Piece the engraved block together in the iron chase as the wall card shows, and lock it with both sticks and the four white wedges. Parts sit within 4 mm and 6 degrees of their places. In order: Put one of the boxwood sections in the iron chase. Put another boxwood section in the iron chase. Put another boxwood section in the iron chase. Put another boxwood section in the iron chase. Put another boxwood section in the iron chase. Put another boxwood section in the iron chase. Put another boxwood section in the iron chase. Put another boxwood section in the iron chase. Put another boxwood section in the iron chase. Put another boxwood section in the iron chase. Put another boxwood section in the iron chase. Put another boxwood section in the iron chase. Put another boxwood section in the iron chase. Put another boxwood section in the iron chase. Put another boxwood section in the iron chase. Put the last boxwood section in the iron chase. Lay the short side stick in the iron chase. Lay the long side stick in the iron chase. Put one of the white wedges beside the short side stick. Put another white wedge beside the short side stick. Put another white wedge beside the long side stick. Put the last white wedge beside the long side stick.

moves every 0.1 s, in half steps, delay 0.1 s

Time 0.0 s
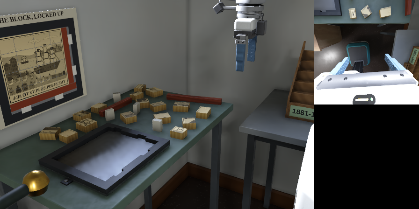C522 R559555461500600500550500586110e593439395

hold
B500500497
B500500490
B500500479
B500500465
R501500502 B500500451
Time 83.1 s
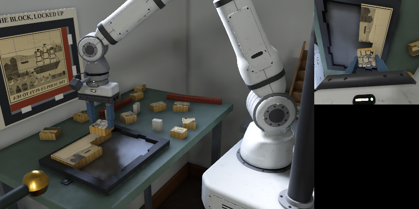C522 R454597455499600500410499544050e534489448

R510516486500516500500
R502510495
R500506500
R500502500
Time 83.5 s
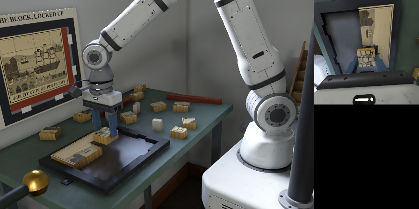C522 R456600451500600500418500557050e534489447

hold
hold
hold
R502510499
R503522501
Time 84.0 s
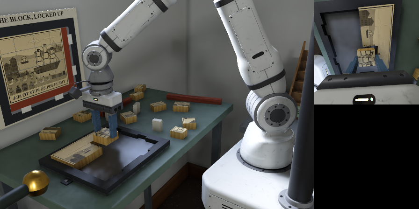C522 R456601451500600500418500557050e534489447

R500528500
R500528500
R499522496
R497514497
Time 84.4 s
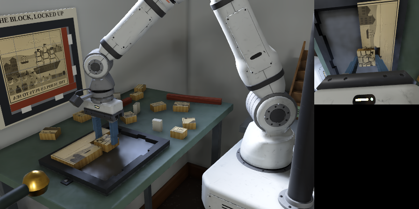C522 R456607451500600500418500557050e531491447

R497508497
R499504496
hold
hold
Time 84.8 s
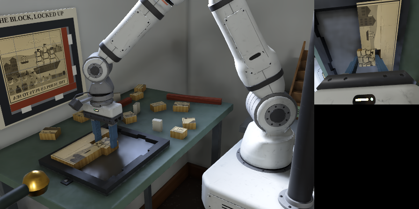C522 R456608450500600500418500557050e529491447

R500500500
hold
R500502500500500500510
R500500500500500500505
hold
R500500500
R500500500501500502500
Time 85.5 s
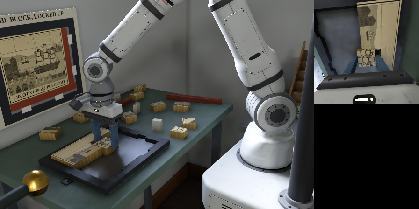C522 R456608450499600500418500557055e529491447

R500496500505500509500
R500492500510500515500
R498492501513500517500
R495494504510502515500
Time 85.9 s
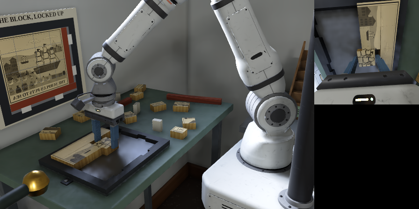C522 R456608450494600504418493557055e532490446

R490496508505500509500
R487498511503500503500
R485500510
R488500507
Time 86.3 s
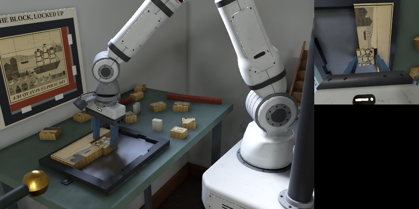C522 R454607451487599509419484557055e534489446

R493500505
R495500504
hold
hold
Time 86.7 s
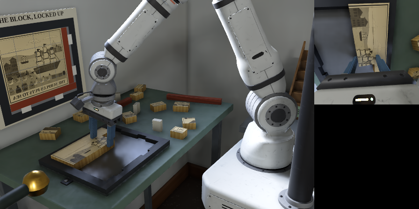C522 R452607452487599509419484557056e532490446

R502496499
R504494499
R504486499
R504480505500496500500
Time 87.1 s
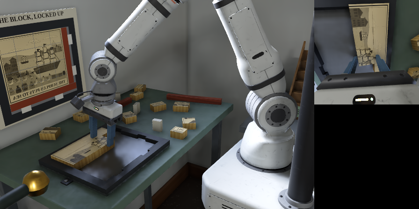C522 R452606452487599509419484557055e533490446

R507468523499484498500
R513462546500472496500
R524466576501454491500
R531476601501438487500
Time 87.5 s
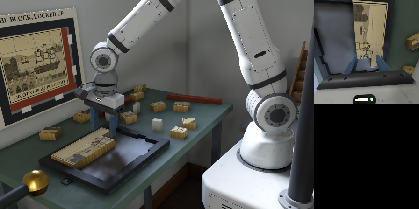C522 R454600457487599508413485547055e537488448

R536488619501428487500
R536498625501424487500
R537504623500424489500
R534508615498428490500
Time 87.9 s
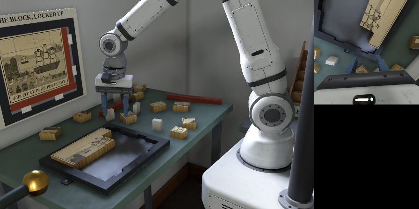C522 R461597481494600503400494499055e540487456

R529510594497442493500
R520510570498458494500
R510508539500474496500
R504506516
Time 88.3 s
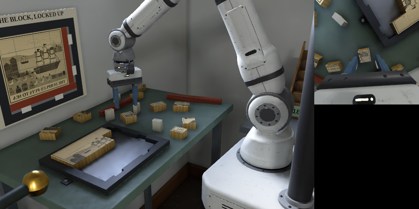C522 R468599502499600499410498457055e538490465

R501504504
hold
R500502500500500500500
hold
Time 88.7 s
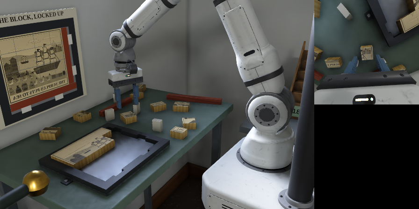C522 R468600504500600500412500453055e537490466

hold
hold
R499512498
R499526498
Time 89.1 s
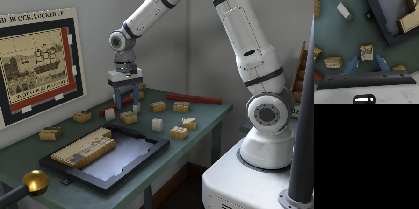C522 R468600504500600500412500453055e537490466

R497534499500498500500
R500536500
R500532500
R500524500
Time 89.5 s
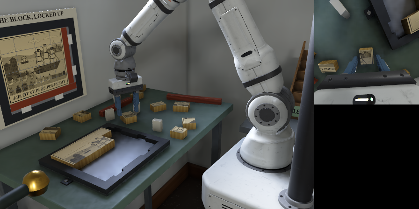C522 R468608504500600500412500452055e534492467

R500512500
hold
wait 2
R500500500500500500478
hold
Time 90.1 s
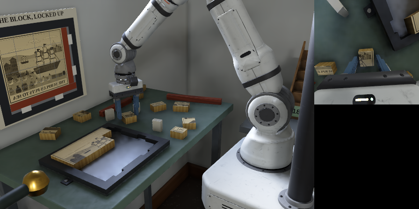C522 R468610504500600500412500452055e532493468

hold
hold
hold
hold
R500490500
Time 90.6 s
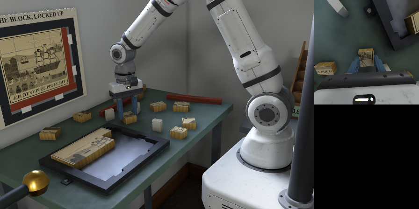C522 R468610504500600500412500452042e532493468

R500474500
R501456497500502500500
R500440496500506500500
R498436490500518500500
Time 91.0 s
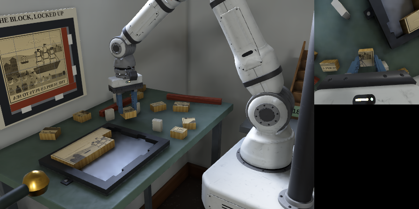C522 R468604504500600500412500453042e534492467

R498448484500534500500
R497468475500552500500
R494484468500566500500
R494496462500574500500
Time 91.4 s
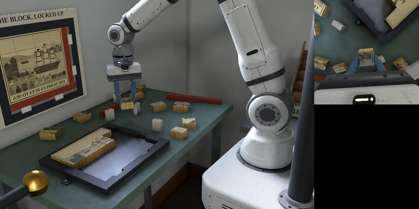C522 R467594500499600500402499482042e540489463

R495500459500576500500
R495500459498578501500
R496500461497578499500
R494500462499578498500
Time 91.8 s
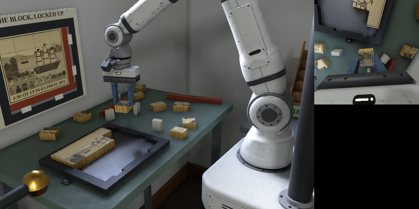C522 R466594491499600500407499538042e541488460

R494500462500578500500
R495500459500580500500
R495500459500580500500
R494498460500578500500
